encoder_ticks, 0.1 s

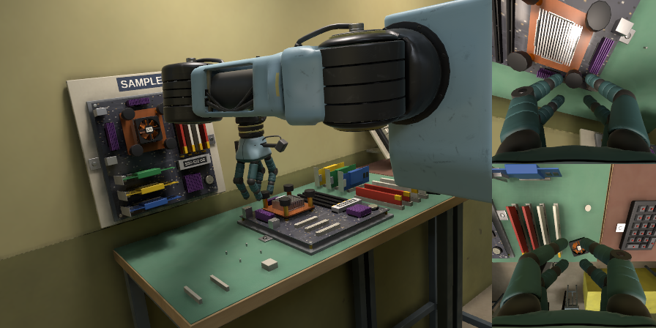R joints 99 82 -96 124 -87 92 -49, 385 -326 126, 0 0 -100, 0 -100 0, 16, tips 19 -16 131, 19 16 131, -19 16 131, -19 -17 131. L joints 91 20 -97 77 -87 84 165, 530 69 74, 0 0 -100, -33 95 0, 30, tips 19 23 131, 19 -23 131, -19 -23 131, -19 23 131. Torso joints 689. Base. Camera -227 592 350, 82 -54 -22, -57 -82 -11
3178,2984,957,3453,1055,3094,1492,16,19,-16,131,19,16,131,-19,16,131,-19,-17,131,3084,2280,940,2921,1054,2998,3928,30,19,23,131,19,-23,131,-19,-23,131,-19,23,131,689,0,0,2048

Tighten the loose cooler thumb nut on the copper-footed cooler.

3178,2984,957,3453,1055,3095,1492,16,18,-16,131,19,17,131,-19,16,131,-19,-16,131,3085,2281,940,2922,1054,2999,3928,30,19,23,131,19,-23,131,-19,-22,130,-19,23,130,689,0,0,2048
